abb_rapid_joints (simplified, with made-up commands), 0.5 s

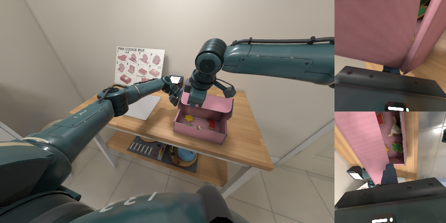R joints 110 12 -97 93 90 -76 -7, 486 45 181, 36 12 -93, -93 2 -35, 0. L joints 79 17 -86 36 136 -71 4, 629 54 51, -2 -79 -61, 1 61 -79, 0. Torso joints 309. Base. Head 19 40. Camera 110 27 446, 73 24 -64, 32 -95 0
T_ROB_R: MoveAbsJ [110.1,11.6,-97.2,93.1,89.8,-75.8,-7.2], v10, fine, tool0;
T_ROB_R: g_MoveTo 0.0;
T_ROB_L: MoveAbsJ [78.6,16.6,-86.4,35.8,136.5,-70.6,4.2], v10, fine, tool0;
T_ROB_L: g_MoveTo 0.0;
Set_torso [308.8];
Set_base [0.0,0.0,0.0];
Set_head [18.6,40.1];

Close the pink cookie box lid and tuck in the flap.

T_ROB_R: MoveAbsJ [112.7,12.1,-97.1,98.9,91.5,-76.3,-2.2], v50, fine, tool0;
T_ROB_R: g_MoveTo 40.0;
T_ROB_L: MoveAbsJ [78.7,16.8,-86.4,36.3,136.4,-70.5,4.5], v10, fine, tool0;
Set_torso [307.6];
